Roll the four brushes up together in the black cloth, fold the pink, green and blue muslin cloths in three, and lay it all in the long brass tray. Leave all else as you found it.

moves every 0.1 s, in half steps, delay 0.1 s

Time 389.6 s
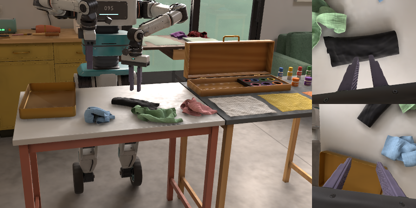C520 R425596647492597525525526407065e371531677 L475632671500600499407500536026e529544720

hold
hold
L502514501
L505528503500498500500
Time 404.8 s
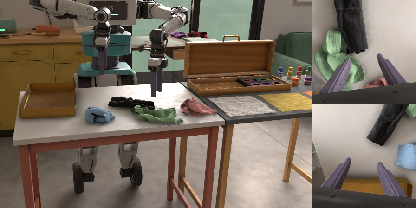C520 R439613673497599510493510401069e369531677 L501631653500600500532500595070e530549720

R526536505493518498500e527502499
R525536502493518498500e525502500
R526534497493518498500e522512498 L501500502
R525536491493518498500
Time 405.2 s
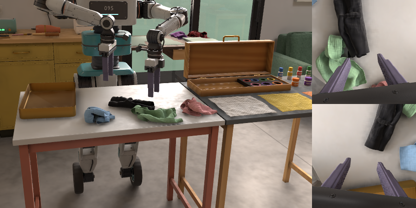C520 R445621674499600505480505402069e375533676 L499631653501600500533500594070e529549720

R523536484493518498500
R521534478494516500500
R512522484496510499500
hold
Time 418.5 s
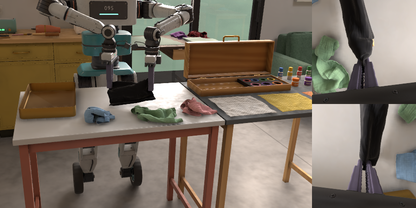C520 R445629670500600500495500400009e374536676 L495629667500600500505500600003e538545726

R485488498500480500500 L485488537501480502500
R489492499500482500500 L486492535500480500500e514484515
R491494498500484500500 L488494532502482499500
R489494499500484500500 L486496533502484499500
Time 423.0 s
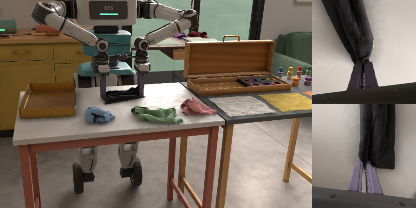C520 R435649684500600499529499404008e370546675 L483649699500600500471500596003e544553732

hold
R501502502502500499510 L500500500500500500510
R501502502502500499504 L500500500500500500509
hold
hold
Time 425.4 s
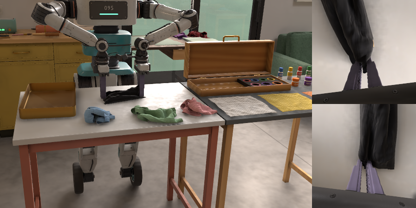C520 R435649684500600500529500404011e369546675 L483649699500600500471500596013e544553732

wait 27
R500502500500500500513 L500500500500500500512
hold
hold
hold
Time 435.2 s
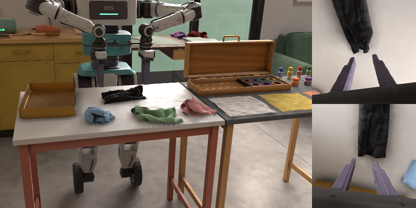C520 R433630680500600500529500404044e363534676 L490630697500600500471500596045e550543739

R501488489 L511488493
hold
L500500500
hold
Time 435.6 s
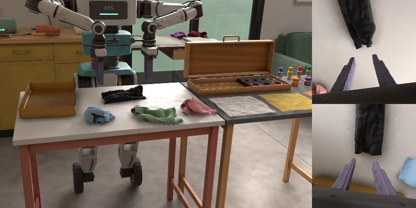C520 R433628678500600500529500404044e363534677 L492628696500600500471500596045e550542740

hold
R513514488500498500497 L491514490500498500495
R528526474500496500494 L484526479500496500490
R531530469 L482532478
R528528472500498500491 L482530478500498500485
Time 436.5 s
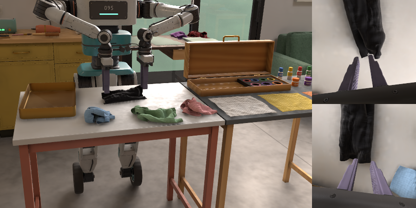C520 R442638669500600500533500406032e373542675 L486638689500600500467500594025e544548732

R505526497 L498526499e494504493
R502526499500500500500e510510499 L500528500e499506498
R500526500 L499526498
R500526500 L500526500
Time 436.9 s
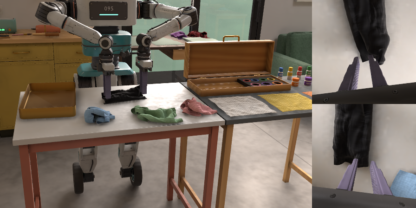C520 R442643669500600500533500406032e375545675 L486644689500600500467500594025e542550731

R500524500 L500522500
R499518498 L500518500
R500514500 L500514500
R500512500 L500512500
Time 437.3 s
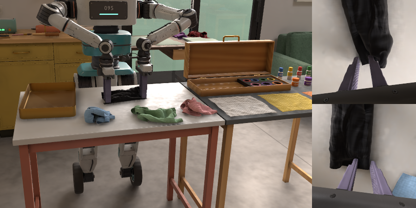C520 R442648669500600500533500406032e376547675 L486648689500600500467500594025e542553730

R500510500 L500508500
R500506500 L500506500
hold
R500502500
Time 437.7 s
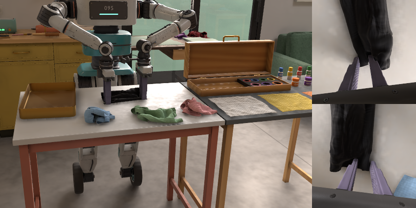C520 R442650669500600500533500406032e376548675 L486650689500600500467500594025e542554730

L500502500
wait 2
R501502502500500500493 L501502502500500500494
R499502502500500500487 L499502502500500500490
R499502502 L499502502
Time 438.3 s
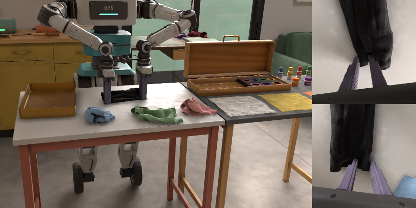C520 R442650669500600500533500406024e376548675 L486650689500600500467500594024e542554730

R499502502500500500481 L499502502500500500490
R499502502 L499502504
R499502502500500500495 L501502502500498500493
R499502502 L501502502
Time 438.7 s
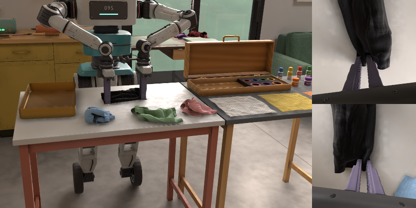C520 R442650670500600500533500406006e376548675 L486650690500600500466500594006e542554730

R499502502500500500495 L501502502500500500500
L501502504500500500495
hold
R498502501 L501502502
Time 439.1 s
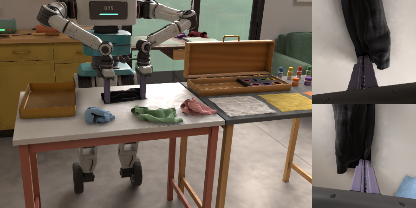C520 R442650670500600500533500406002e375548675 L486650690500600500466500594003e542554731

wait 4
L500500500
R498496501 L500496500
R498488501 L500488500
R501476502 L501476498
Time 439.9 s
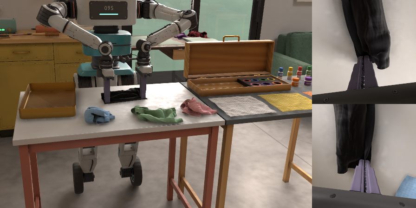C520 R442649670500600500533500406002e375547675 L486649691500600500466500594003e542553731

R499466502 L499466498
R499462504 L500462500
R499462504 L500462500
R498462507 L500462500e504476501
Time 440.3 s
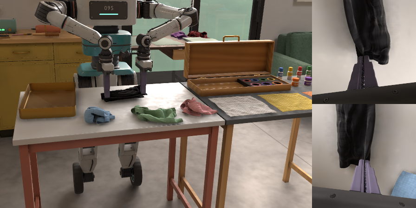C520 R442641671500600500533500406002e373543675 L486641690500600500466500594003e544549732

R496460509e496486501 L500462500e503474503
R493460514e490472503 L499460504e503476505
R493460514 L499460504
R495468514 L499468502
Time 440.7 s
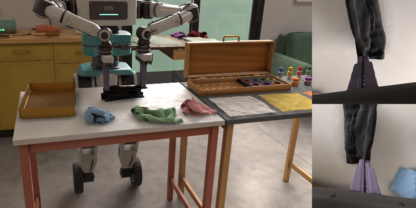C520 R441631674500600500533500406002e371537676 L485631691500600500466500594003e545544733

R497480511 L501480502
R499490504 L500488500
R500496500 L500496500
hold
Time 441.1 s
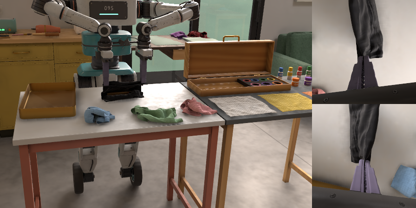C520 R440629675500600500533500406002e370535676 L485629691500600500466500594003e545543733

hold
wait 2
R497482511 L498482507
R494462522 L495462514
R493458527 L495458520
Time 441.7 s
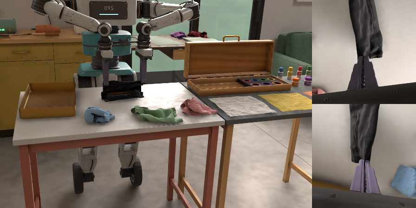C520 R440625678500600500533500406002e368533676 L485625693500600500466500594003e545541734

R491466527 L494466522
R489476530 L492476525
R488486534 L491486527
R489496538 L490496534
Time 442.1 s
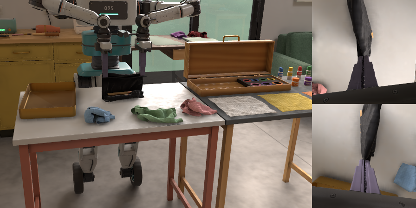C520 R438619683500600500533500406002e366529677 L484619697500600500466500594003e547538736

R488502540 L490502540e504494507
R485508545 L487508545e503496505
R484512550 L484512550e503504503
R486514549 L484514550e503502503
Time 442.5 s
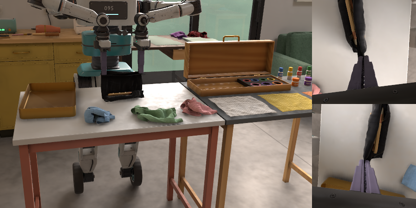C520 R435621694500600500533500406002e365528677 L480620708500600500466500594003e548538737

R486516547 L486516549e502506501
R485520545 L485520545e499512498
R487528545 L487528543e497514495
R489534542 L486534541
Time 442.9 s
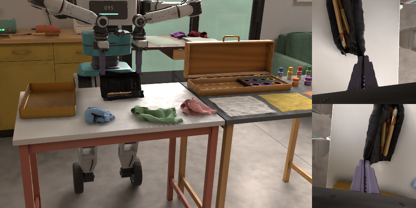C520 R432625703500600500533500406002e367530677 L478625717500600500466500594003e548540737

R489536538 L487536539
R489540536 L489540536
R490540532e524518498 L490540532
R491542527 L491542527
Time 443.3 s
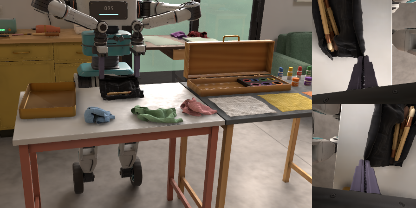C520 R429634712500600500533500406002e372534676 L475634726500600500466500594003e546546735

R492544525 L492544525
R494544522 L494544522
R495542520 L495542520
R495532514 L496534516
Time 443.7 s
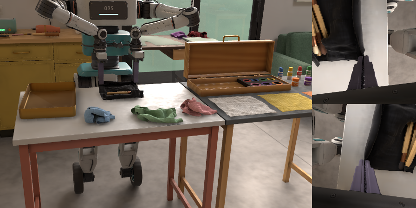C520 R428642717500600500533500406002e376541675 L474642731500600501466500594003e545553733

R496522509 L496522509
R499512504 L499510504
hold
L500500500
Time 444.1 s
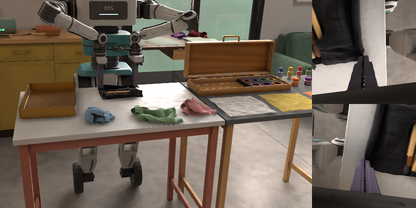C520 R427647719500600500533500406002e377544675 L473647732500600500466500594003e544555733

hold
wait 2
R500500500500500500510 L500500500500502500510
R500500500500500500507 L500500500500502500507
hold
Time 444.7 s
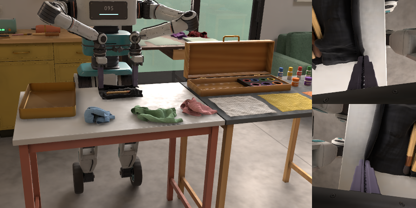C520 R427647719500600500533500406003e377544675 L473647732500600500467500594003e544555733

hold
hold
hold
hold
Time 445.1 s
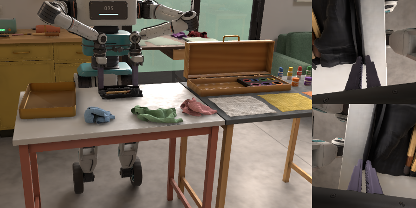C520 R427647719500600500533500406009e377544675 L473647732500600500467500594010e544555733

hold
R500500500500500500510 L500500500500500500509
hold
hold
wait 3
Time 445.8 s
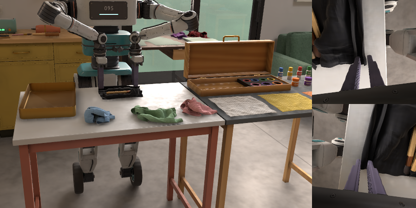C520 R427647719500600500533500406019e377544675 L473647732500600500467500594019e544555733

R500500500500500500509 L500500500500500500510
hold
hold
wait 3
R498494501 L500494500
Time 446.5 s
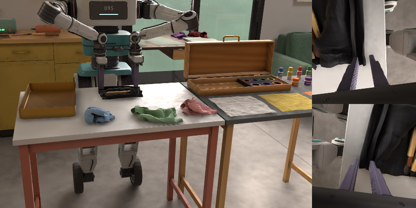C520 R427647719500600500533500406028e377544675 L473647732500600500467500594029e544555733

R498482501498504501500 L500484500500504500500
R501472502498506501503 L501472502500506500500
R501464504500506500500 L499462504500506500500
R499460498500506500506 L500460500500506500506
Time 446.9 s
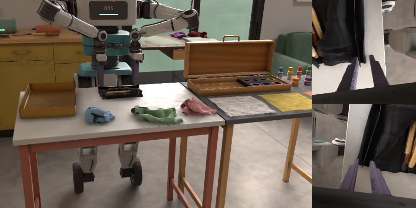C520 R427640719500600500529500404033e376541675 L473640733500600500471500596029e545552733

R502462493 L504462491
R506466484502500499504e485468504 L507466481500500500510
R511466472 L512468474e507466511
R514466461500500500504 L515466463500500500504
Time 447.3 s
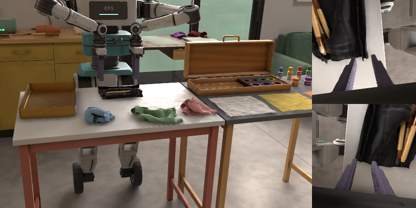C520 R429633715500600500529500404038e372534676 L475633729500600500471500596039e547545735

R516466452 L518466452
R519466441500500500504 L524468442500500500504
R523466432 L526468433
R526468425500500500504 L528466426500500500504
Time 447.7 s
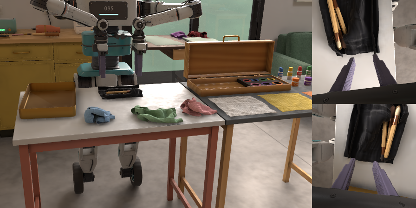C520 R433625703500600500529500404046e367530677 L479625717500600500472500596047e549540739

R528468418 L533466421
R522476434 L527476437
R511488470 L513490470
R503498495498500501500
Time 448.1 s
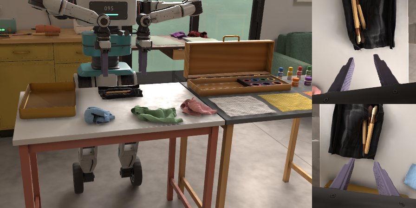C520 R437620690500600501529501404050e366530677 L484620704499600501472499596051e549538739

hold
L500500500
R511506501500502500494 L507504502499500498490
R528516505 L520510507
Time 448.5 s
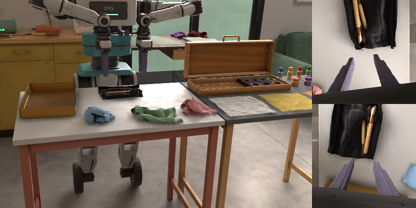C520 R438621690500600500528500404050e368530677 L485620704500600500472500596051e549538739

R539524508500502500487e547508498 L532514510500500500480e522502527
R540526510500502500500 L540518512e526504536
R536528509500502500488 L543520513500498500470e524508537
R533528508500504500500 L543520513
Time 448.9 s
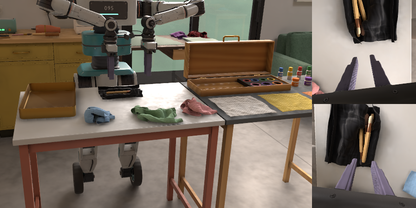C520 R446626692500600500527500404029e378532677 L493624707500600500471500596021e554539747

R531528506 L540518512500500500490
R529528507 L536516511
R525530508 L525512508
R525532508 L511506503
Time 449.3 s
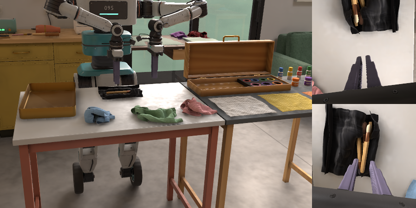C520 R453633694499600500526501403029e385537677 L501628709500600500471500596011e558542754

R520532505499500498496 L502500501
R516528504
R509526504
R502524501
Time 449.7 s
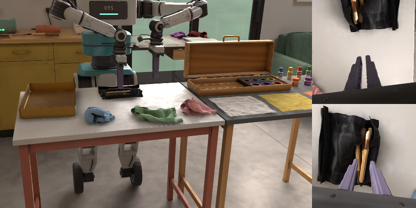C520 R456640695500600500526500403025e390541677 L501628709500600500471500596011e558542754

R500524500
R500522500
R500518500
R500512500
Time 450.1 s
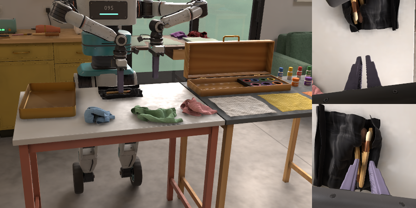C520 R456644695500600500526500403025e391544677 L501628709500600500471500596011e558542754

R500508500
hold
hold
hold
hold
